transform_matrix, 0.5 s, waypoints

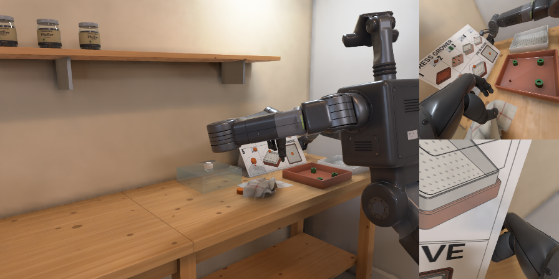R 754 -348 717, 17 14 -98, 91 -40 10, 15, tips 16 25 125, 24 57 126, 6 54 126, -10 40 59, -21 40 54. L 441 58 829, -2 -18 -98, -76 64 -10, 35, tips 15 -21 125, 24 -72 126, 7 -72 125, -10 -41 66, -22 -39 59. Base. Camera -558 1005 1156, 85 -50 -18, -51 -86 -2
right matrix: 0.372 0.913 0.167 0.754 0.907 -0.396 0.142 -0.348 0.196 0.099 -0.976 0.717; gripper: 0.015; thumb: 0.016 0.025 0.125; index: 0.024 0.057 0.126; middle: 0.006 0.054 0.126; ring: -0.010 0.040 0.059; little: -0.021 0.040 0.054
left matrix: -0.651 -0.758 -0.024 0.441 -0.743 0.644 -0.184 0.058 0.155 -0.102 -0.983 0.829; gripper: 0.035; thumb: 0.015 -0.021 0.125; index: 0.024 -0.072 0.126; middle: 0.007 -0.072 0.125; ring: -0.010 -0.041 0.066; little: -0.022 -0.039 0.059
base: 0.000 0.000 0.000

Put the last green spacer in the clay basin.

right matrix: 0.373 0.913 0.168 0.699 0.907 -0.396 0.140 -0.358 0.194 0.100 -0.976 0.734; gripper: 0.000; thumb: 0.016 0.038 0.122; index: 0.023 0.051 0.124; middle: 0.006 0.049 0.124; ring: -0.010 0.042 0.056; little: -0.021 0.042 0.051
left matrix: -0.651 -0.758 -0.024 0.441 -0.743 0.644 -0.183 0.058 0.154 -0.101 -0.983 0.829; thumb: 0.015 -0.022 0.125; middle: 0.007 -0.071 0.125
